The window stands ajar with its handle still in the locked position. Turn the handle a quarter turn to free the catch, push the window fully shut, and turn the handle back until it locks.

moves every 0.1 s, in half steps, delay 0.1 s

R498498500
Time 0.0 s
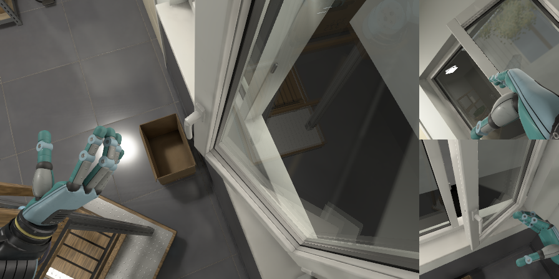C573 R456609278504495600592460494096t515488623i521606624m504606625r487607622l472604602e458604142

Rt507504501i500503499m500501500
Rt537527501i501509496m500509499r500504499
R498500500t558557487i503525486m500522495r499513495l497504497
Rt551582467i505530479m500539482r497528485l494509493
Rt511588453i505530475m500536479r495531480l490516486
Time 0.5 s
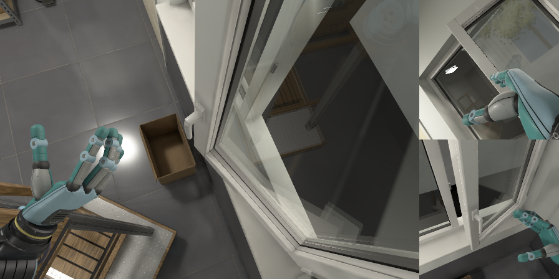C573 R456609278504495600592460494089t551511624i522615620m504616624r487611620l471605602e458604142

Rt486563463i503516485l491516485
Ri501505495m501508493r498509492l494508492
Rt491510493i500498501m501500499l497503496
Rt496502499i499481511m500488509r501495504l499500499
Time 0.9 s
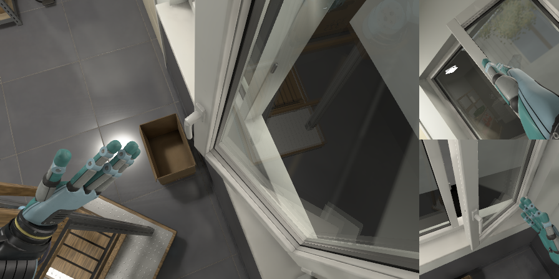C573 R456609278504495600592460494031t562600576i526640602m504652604r483642601l462618591e458604142

Rt501498502i498459510m500463516r502477513l501492504
Rt502496504i497449501m500447509r503453512l504473508
Rt505495503i498462492m501448498r503450503l506458502
Rr502463494l505464495
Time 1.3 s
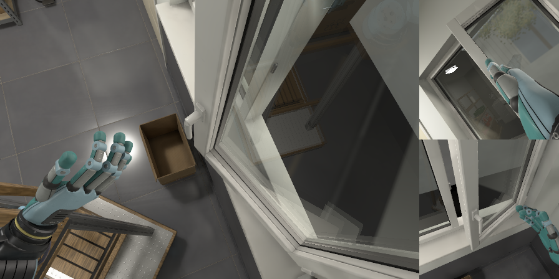C573 R456609278504495600592460494000t562599578i523591611m505606618r485606615l464599600e458604142

Ri500494496
Rt501499501m500496498r500493496
Rr500496497l501497497
R505512503500502502500r500498498
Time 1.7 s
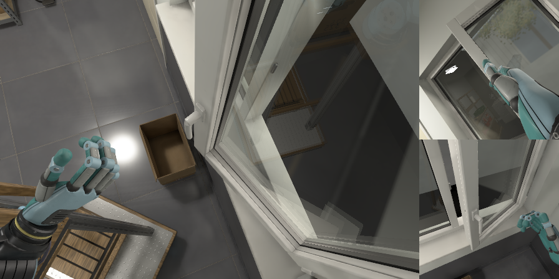C573 R456609278504495600592460494000t565596579i523581605m505585612r487581608l468571593e458604142

R515530505501504504500
R533558509502506510500
R548584513503510514500
R559604515504512516500
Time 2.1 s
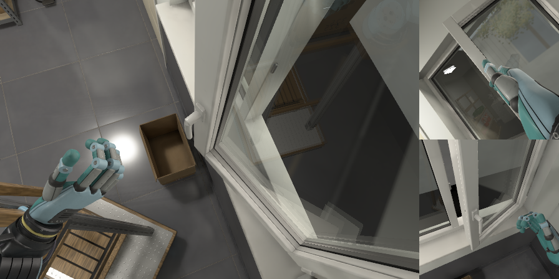C573 R458613279506495600592462492000t565596580i523581605m505584611r487578606l469569591e459604144

R561614517504514518500
R563618516504514518500
R564616518504514518500
R566618518504514518500e571554576
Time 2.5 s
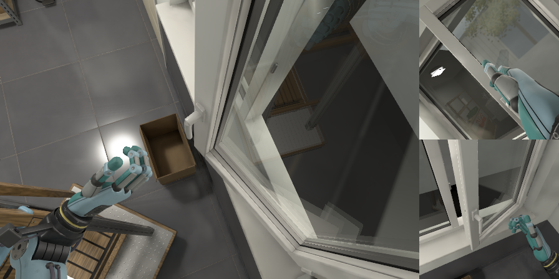C573 R468630281513493599595471485000t565596580i523581605m505584611r487579606l469569591e466607154

R566618518504514518500e578568572
R566618518504514519500
R564618518504514519500
R563618516504514519500
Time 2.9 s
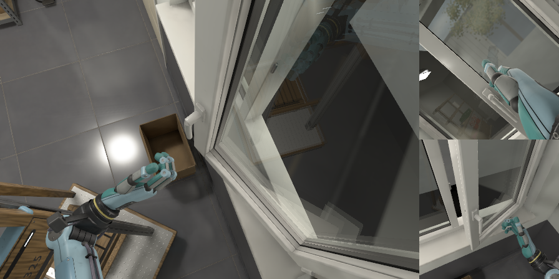C573 R480650284522492597596482476000t565596580i523581605m505584611r487579606l469569591e480619168

R563618516504514518500
R559608515504512516500
R548592513503510514500
R535564508502508510500
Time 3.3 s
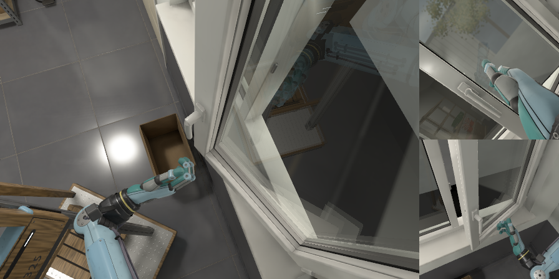C573 R490667287529492595595491470000t565596580i523581605m505584611r487579606l469569591e488630174

R517536504
hold
hold
hold
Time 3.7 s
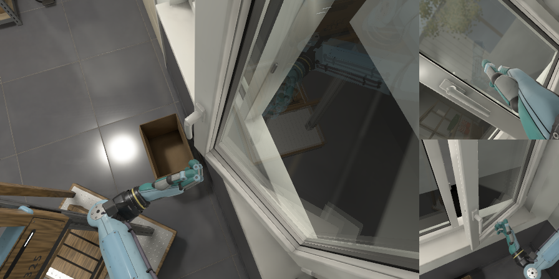C573 R494675288533492594594495467000t565596580i523581605m505584611r487579606l469569591e491637178

hold
hold
hold
R496496499
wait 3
R499498504
R506504527
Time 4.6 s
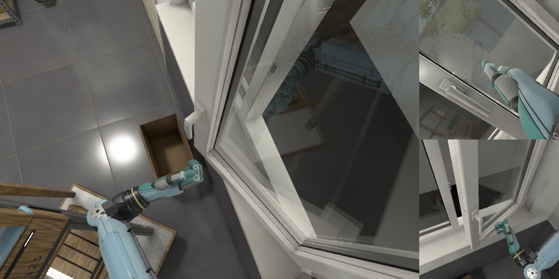C573 R494675288533492594594495467000t565596580i523581605m505584611r487579606l469569591e491636178

R515508556
R519506584
R519502598
R510498596
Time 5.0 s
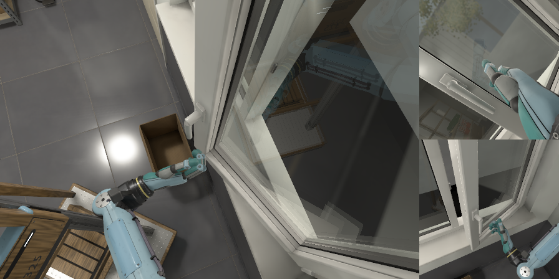C573 R497676298533492594594495467000t565596580i523581605m505584611r487579606l469569591e492639186

R499496584
R487494569
R479496552
R481496533
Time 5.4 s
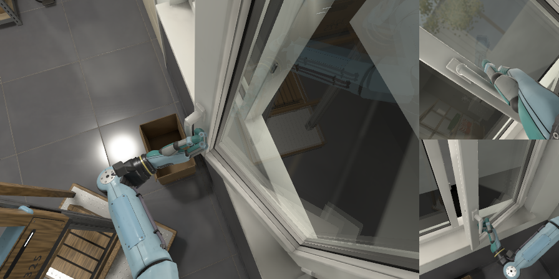C573 R497675310533492594594495467000t565596580i523581605m505584611r487579606l468570591e492641194

R484496518l500498500
hold
hold
R496498501498498500500
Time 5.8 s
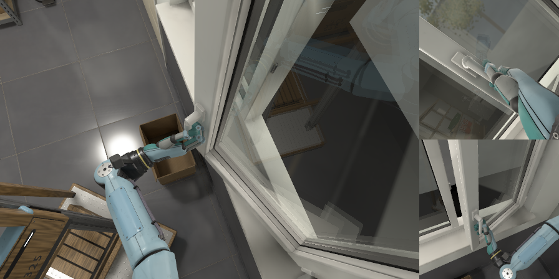C573 R495675313533492594594495467000t565596579i523581605m505584611r487579606l468569591e491642199

hold
Rt500499501
R498498500500500500500l500499501
Ri500495498m500494498r501495498l500499500
R497498503i499487493m500486492r501486492
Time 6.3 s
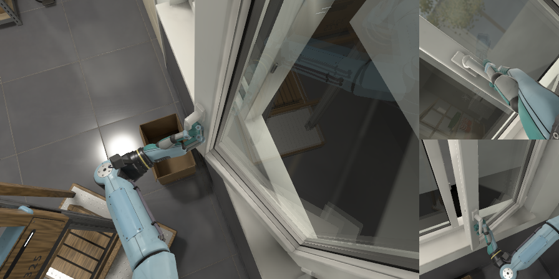C573 R495675313532492594594496468000t564596579i523581605m505584611r487579606l468568591e491642198

R497498505i499487493m500486492
R499498506i499488492m500487491r500488491l500501500
R500498508i500490491m500489490r500490490
R502498508i500496496m500490489r500491490
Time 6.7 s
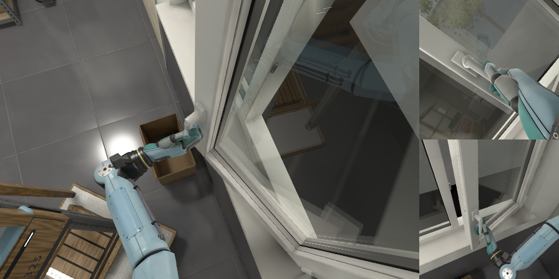C573 R495675313532492594594496467000t564597579i522565596m505567601r487563596l468568591e491642199

R500498508i500502502m500492489
R500498508t500499501m500493489r500502503
R500498508m500493488
R500498508i500499499m500494491r501500501l500498498
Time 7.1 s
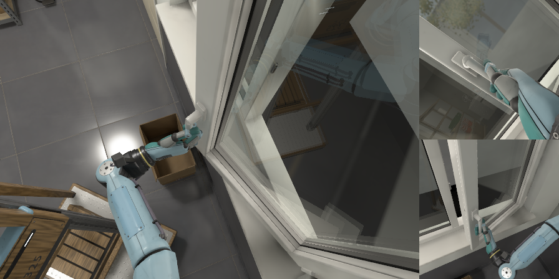C573 R496675314532492594594496467000t564597578i522565596m505557588r487557589l468568591e491643199

Ri500498498m500499499l501495496
R497498507i500497497m500499499l501495496
R499498506i500496497m500499498r500497497l501496497
R502500501493500496500i500496496r500497496l501496498
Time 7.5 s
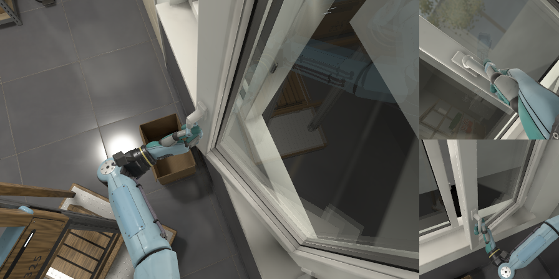C573 R497675315532491594594496467000t564597578i522564595m505555583r488558591l469564587e491643199

R507502494485500489500i500496496m500499496r500497496l500496497
R517504484475500481500i500496496m500499496r500497496l500496497e491470479
R525504476465502473500i500497497m500499496e487458470
R534504468458502469500i500497497m500499496r500498497e481446463
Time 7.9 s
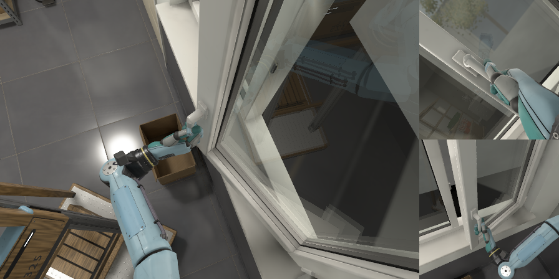C573 R498676315531494595594490468000t564598577i522559590m505553580r488554586l469559584e491641199

R542500460455502465500i500497497m500499496r500498497l501499499e474434459
R548496452451502464500i500497497m500499496r500498496l501499499
R550492451448502463500i500498497m500499496l501499499
R550484451448502461500i500498497m500499496r500498496l500499499
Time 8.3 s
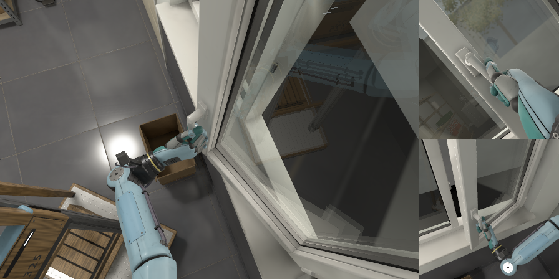C573 R501678312532505595590469471000t563599575i522555587m505550578r488550585l470556584e488635196

R548480452448502461500i500498497m500499496l500499499
R547474454448500461500i500498497m500499496r500499496l500499499
R545468455448500463500i500498496m500500496r500499496l501499499
R545464457448500463500i500498496m500500495r500499496l501499499
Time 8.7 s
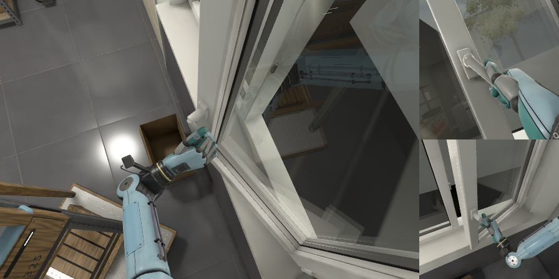C573 R507678306536520591582446480000t564598576i522551584m505546575r489546582l470554583e483626192

R542458460448502463500i500498496m500500495r500499496l500499499
R540454462448502461500i500498496m500500495r500499496l500499499
R537450465448502461500m500500495r500499496l500499499
R533446466450500460500i500499496r500499496
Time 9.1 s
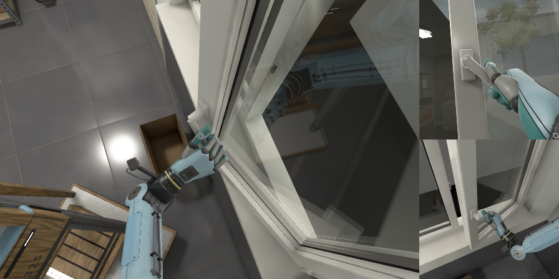C573 R513675302541533585569428494000t564598577i522547581m505543572r489543579l470552582e476616188

R530444469450500462500i500499496m500501495r500499496l500499499
R524442472450502462500i500499496m500501495r500499496
R521442475451502464500i500499496m500501495l500499499
R515444478453502466500i500499496m500501495r500499496l500499499
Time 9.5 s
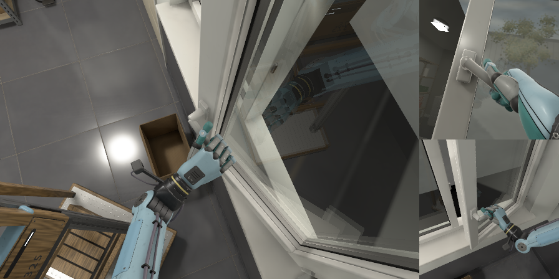C573 R518670298550542576553416512000t564597577i522544579m505540569r489540576l471551582e468607186

R512446479456502469500i500499496m500501495
R506444480466502479500i500499496m500501495r500499496l500499499
R501454485i500499496m500502495
R499464488487502495500i500499496m500502495r500500496l501499499
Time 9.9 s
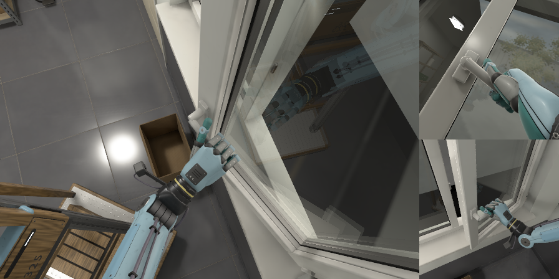C573 R520665295557547567539412529000t564597577i522542577m505538567r489537575l471550581e460600185

Ri500500495m500502495r500500496l501499498
Ri500500495m500502495
Ri500500495m500502495r500500496
R499474494492502500500i500500495m500502495r500500496l500499499
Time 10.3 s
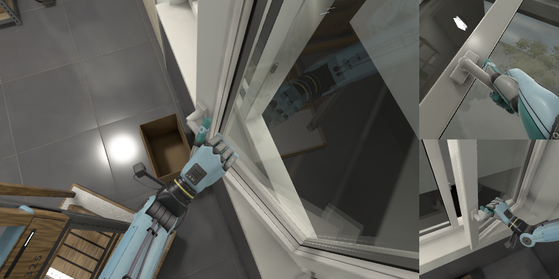C573 R520664295559548566536412532000t564597578i521539574m505536564r489536573l471549579e458599185

R500470492487502495500i500500495m500502495l500499498
R500464492481502488500i500500495m500502495r500500496
R500460492476502485500i500500495m500502495l500499498
R500458492474504484500m500503495r500500496
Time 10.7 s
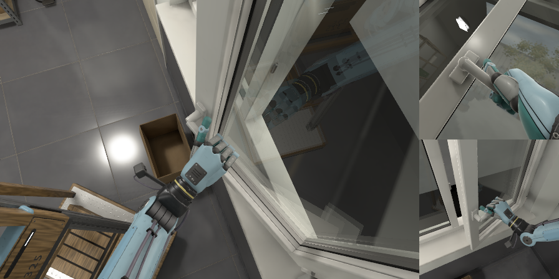C573 R521663294560548564533412535000t564597578i521537572m506535563r489534571l471548578e457598185

R505462497i500500495m500503494
R512468506484508493500r500500496l500499498
R527474520492514500500i500500495m499503494r500500495
R545478535497520505500m499503494
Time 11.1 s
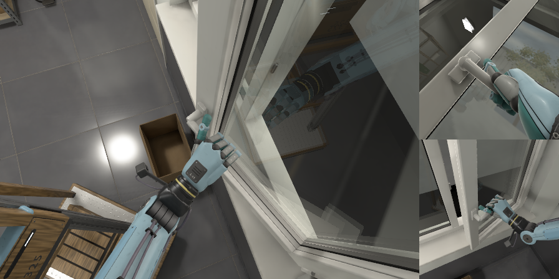C573 R522661295564548560528413540000t564597577i521536570m506534561r489533570l471547576e454597186

R565482549500526508500i500500495r499501495
R579486558500532510500r499501495l500499498
R590488561500534510500i500500495
R594490560502534510500r500500496e543554570
